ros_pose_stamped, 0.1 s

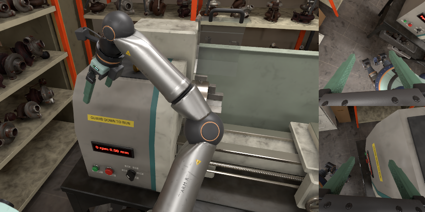R 424 -275 1346, 48 18 -86, 47 -88 7, 80. L 374 243 1316, 26 -35 -90, -20 -93 31, 80. Camera -141 -146 1678, 70 -41 -58, -51 -86 -1
right_pose: {position: {x: 0.4239, y: -0.2745, z: 1.3459}, orientation: {x: -0.933, y: -0.244, z: -0.263, w: 0.029}}
right_gripper: {position: 0.0800}
left_pose: {position: {x: 0.3736, y: 0.2432, z: 1.3160}, orientation: {x: 0.972, y: -0.078, z: 0.146, w: 0.169}}
left_gripper: {position: 0.0800}

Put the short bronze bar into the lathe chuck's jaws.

right_pose: {position: {x: 0.4324, y: -0.2933, z: 1.3518}, orientation: {x: -0.947, y: -0.169, z: -0.274, w: 0.011}}
